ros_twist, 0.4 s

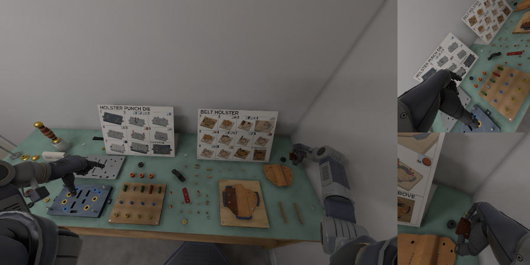R 577 -486 72, 4 13 -99, 95 -32 0, 26, tips 16 19 106, 16 76 108, 6 45 63, -10 43 56, -22 42 51. L 326 416 255, 0 0 -100, -91 41 0, 72, tips 15 12 123, 15 -105 124, 6 -43 74, -10 -40 66, -21 -39 60. Base. Head 3 48. Camera 111 4 768, 67 3 -74, 5 -100 0

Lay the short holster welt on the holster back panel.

right_twist: {linear: {x: -0.053, y: 0.006, z: 0.015}, angular: {x: 0.00, y: 0.00, z: 0.00}}
right_gripper: {position: 0.011}
right_thumb: {thumb_x: 0.000, thumb_y: 0.000, thumb_z: 0.000}
right_index: {index_x: 0.000, index_y: 0.000, index_z: 0.000}
right_middle: {middle_x: 0.000, middle_y: 0.000, middle_z: 0.000}
right_ring: {ring_x: 0.000, ring_y: 0.000, ring_z: 0.000}
right_little: {little_x: 0.000, little_y: 0.000, little_z: 0.000}
left_twist: {linear: {x: 0.009, y: -0.036, z: -0.006}, angular: {x: -0.08, y: 0.07, z: 0.04}}
left_gripper: {position: 0.062}
left_thumb: {thumb_x: 0.000, thumb_y: -0.017, thumb_z: 0.004}
left_index: {index_x: -0.001, index_y: 0.032, index_z: 0.001}
left_middle: {middle_x: 0.000, middle_y: 0.000, middle_z: 0.000}
left_ring: {ring_x: 0.000, ring_y: 0.000, ring_z: 0.000}
left_little: {little_x: 0.000, little_y: 0.000, little_z: 0.000}
cmd_vel: {linear: {x: 0.000, y: 0.000}, angular: {z: 0.000}}
head: {pan: 0.00, tilt: 0.00}
